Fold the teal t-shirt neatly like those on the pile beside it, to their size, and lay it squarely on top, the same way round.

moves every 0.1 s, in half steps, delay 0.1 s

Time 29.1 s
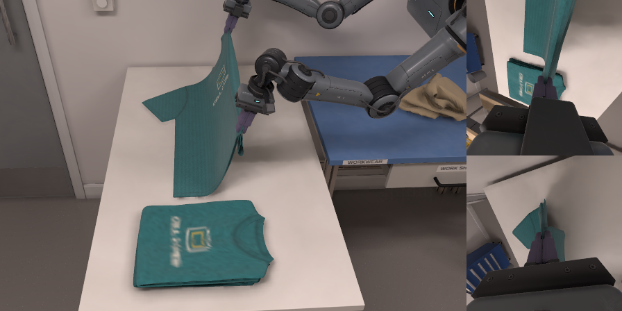C540 R497704670467594498594533507005e591679660 L509703516467594497594533507005e606684531

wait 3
R500500500 L500500500
R503502500 L503502500501498502500
R503504500 L503504500
R506506500 L506506500498500501500
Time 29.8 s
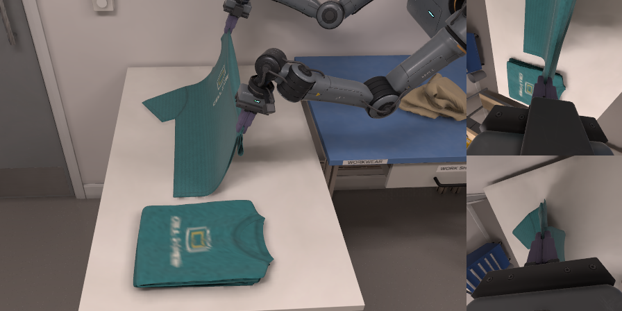C540 R497704670467594498594534507005e591679659 L509704516466594497594534507005e606684532

R506508500 L506508500
R508510501498500501500 L507510499
R510512502 L510512499501500502500
R513516502500500503500 L514516501
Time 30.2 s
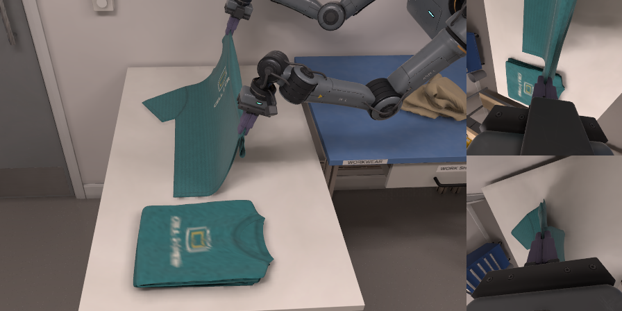C540 R499706671466594497594534507005e592680659 L510705516466594497594534507005e608686532

R518520503 L517522504500500503500
R523522501 L520524501
R523524501 L523526501
R524526503500502503500 L525526502
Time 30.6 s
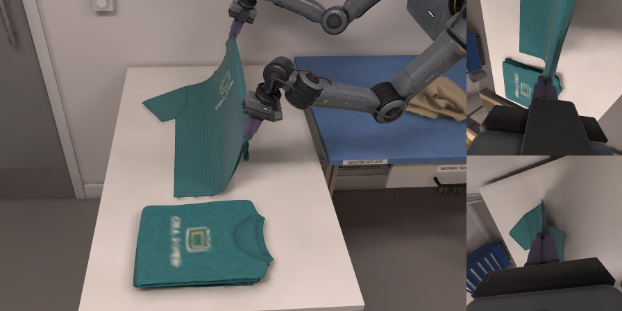C540 R502710671465594497593535507005e596684658 L514710516465593497593535507005e613689532

R527530503 L527528503500500503500
R531530502e539528495 L530530503
R531530502e540528494 L531532502
R533532501500500503500e538526498 L533532501
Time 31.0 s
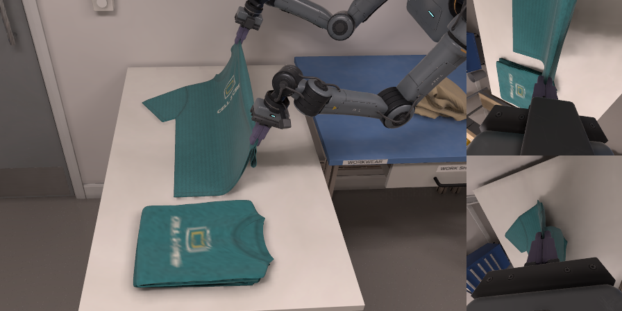C540 R508716671464593497593536506005e603690658 L520716517463593497593537507005e620694533

R534534502e538526501 L534534502500500503500
R535534504e540524503 L535534504
R537534502e541522504 L537534502
R537534502500500503500e546520510 L537534502501500502500
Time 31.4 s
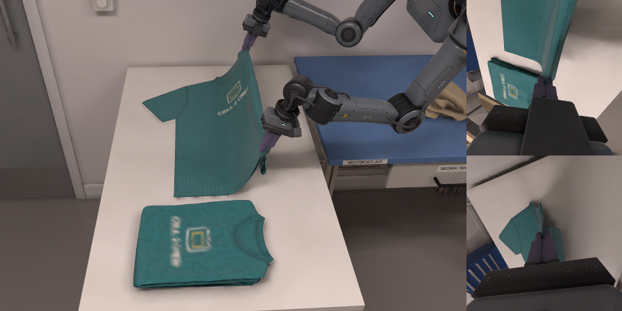C540 R516724672463593497593537507005e612695658 L527724518463593497592538507005e629699533

R541536504 L538536504500500503500
R542538506 L541538504
R541536504 L541538501
R540534503500500503500 L540536503501500502500
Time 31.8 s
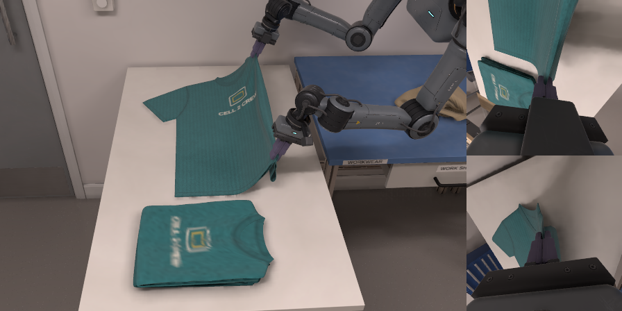C540 R525732673462592497592538506005e623700661 L536732518461592497592539507005e639702532

R542536503 L541536504
R544538504 L544538504500500503500
R542536503498500501500 L542536503
R544534501 L544536501
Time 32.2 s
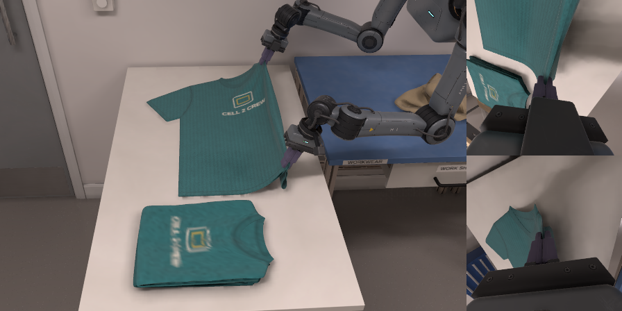C540 R534739673461592498592539506005e635703667 L545740519460592497591540507005e651705528

R544534504 L544534504
R544534504500500503500 L544534504500500503500
R542532503 L542532503
R542532503 L541532501
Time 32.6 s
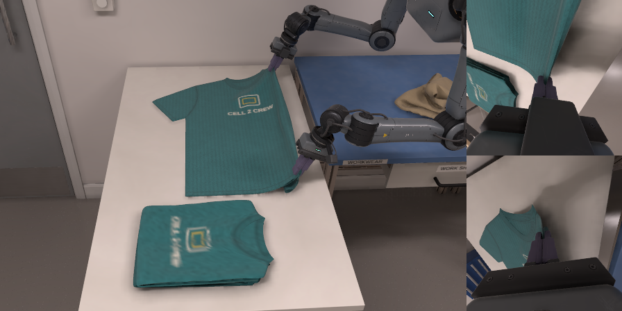C540 R543747674460592497591540506005e648704674 L554747520459591497591541507005e664705522

R537528502 L537528502501500502500e545492482
R534524502500500503500 L532524504e542492484
R530520503 L530522503500500503500e535492480
R525518502 L525518502e531492481
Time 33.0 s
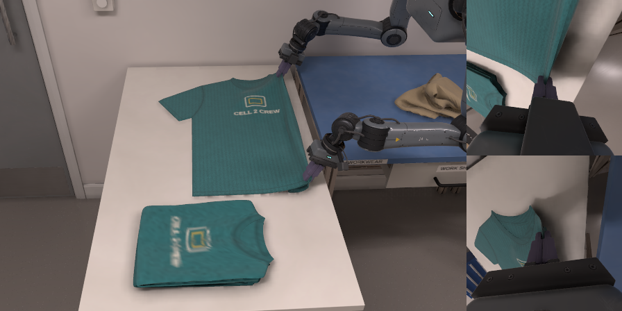C540 R552753674459591497591541506005e660703679 L563754520459591497591542507005e674703517

R520514501 L518512500e522492486
R514510501 L516510500
R513508502 L511508501
R508506501 L508506501
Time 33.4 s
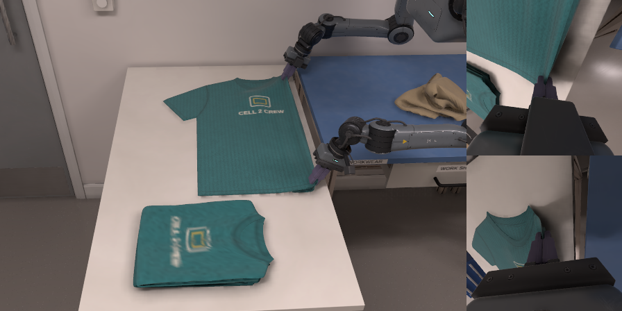C540 R556757675459591497591542506005e665701682 L567757521458591497590542507005e679701513

L506504500
hold
hold
hold
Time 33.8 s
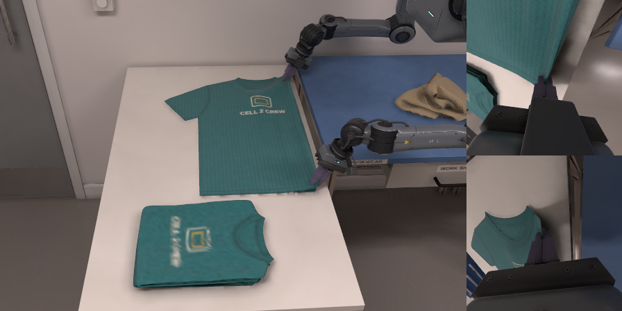C540 R557757675459591497591542506005e666701682 L569758521458591497590542507005e680701513

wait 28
R501500502500500500513 L500500500500500500513
hold
hold
hold
hold
hold
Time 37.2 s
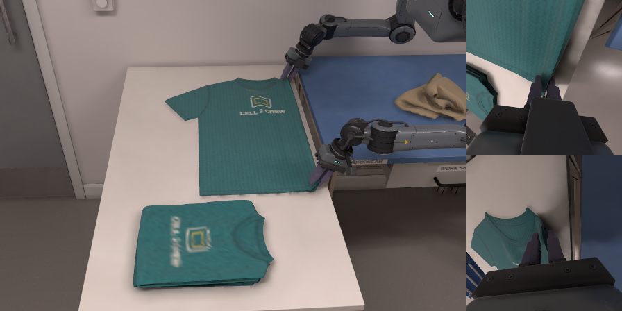C540 R557757675459591497591542506018e666701682 L569758521458591497590542507018e680701513

R500500500500500500514 L500500500500500500514
hold
hold
R502496499 L500496500
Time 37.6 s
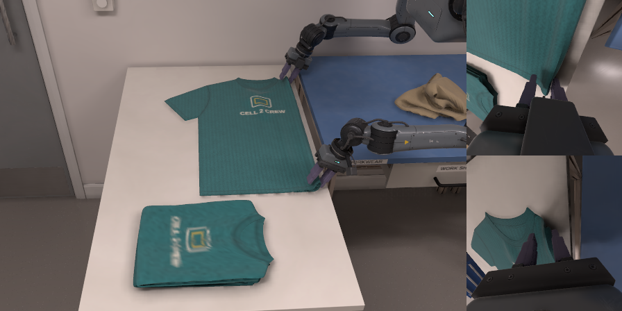C540 R558757675459591497591542506032e666701682 L569758521458591497590542507032e680701513

R504492499 L503492500
R504486499 L506486500
R507482499500500500505e505504485 L508480501500500500505
R504474499 L506474500
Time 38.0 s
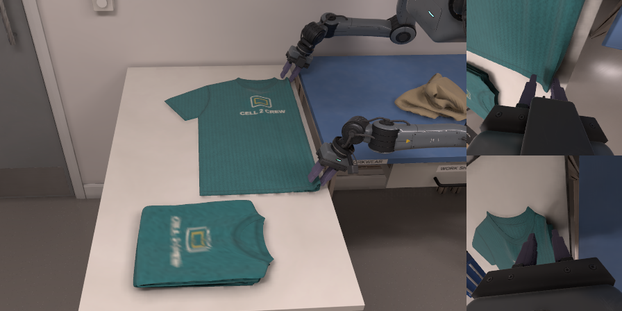C540 R558755675458591497591542506032e667701682 L569755521458591497590542507032e681701514

R504470499500500500508 L504470499500500500508
R499466498 L500466500
R494466500500500500504 L494464500500500500506
R486466496 L486464499
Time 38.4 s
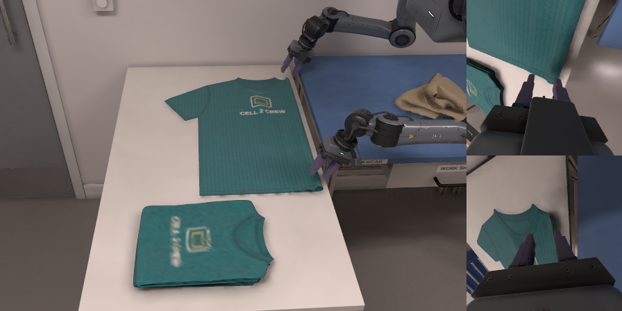C540 R559748675458591497591542506043e666703677 L570749521457590497590543507043e681702518

R479468497500500500503 L479466500
R470468497 L470470499
R465472496500500500503 L463470498500500500506
R455474497500500497500e411504432 L456472496500500497500
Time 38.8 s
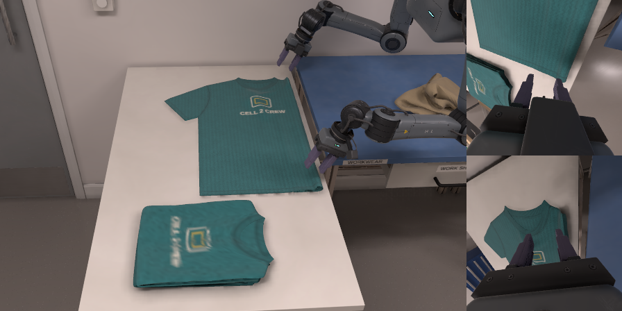C540 R554741674458591497590542506049e657705670 L565741521457590497590543507049e674705528

R448474498502500493503e387496389 L452474497499500493500
R440476492501500489500e380480387 L439476495501500489500
R435480490501500483503e392470425 L432478493500500484505
R427480492501500480500e412472479 L426480498500500482500
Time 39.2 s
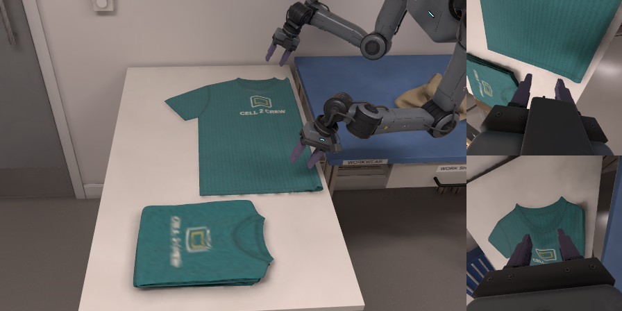C540 R542736673463593497593537506055e635704651 L553736519463593498593537508054e656706539

R421482495503500479503e425476521 L421482495501500480503
R413486494503500479500e420470546 L413484494501500480500
R403488492503500482500 L403488492501500480503
R398488493503500482500 L400490492501500480500
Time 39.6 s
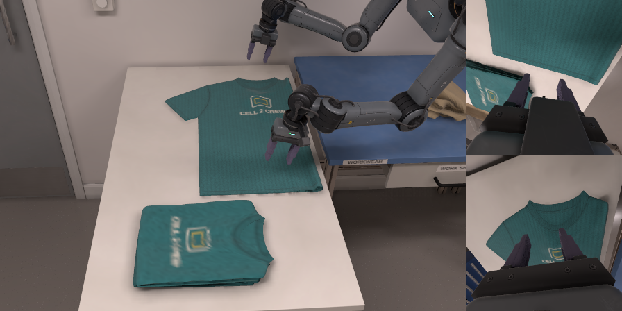C540 R524732671478598498597522507058e616697652 L535732519478597499597522508060e631700538

R401492493503500482504 L401492493500500482500
R411494496501500483500 L411494493500500482500
R424498495501500483500 L424496492501500483500
R442500498501500486500 L442498495501500486500
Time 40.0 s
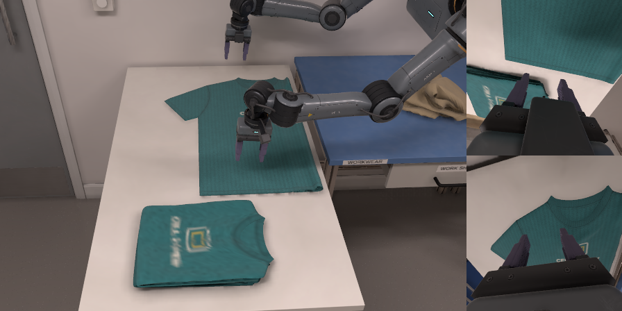C540 R503731670493600499599507508062e594682666 L514731517493600499599507507060e607684527

R460500500501500489500 L459500496501500489503
R479500500 L480502499
hold
hold
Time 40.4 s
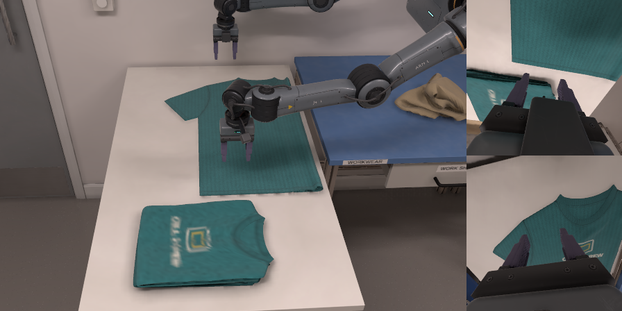C540 R495730669500600500600500508062e582666670 L506730516500600500600500507063e594669522

hold
hold
hold
hold
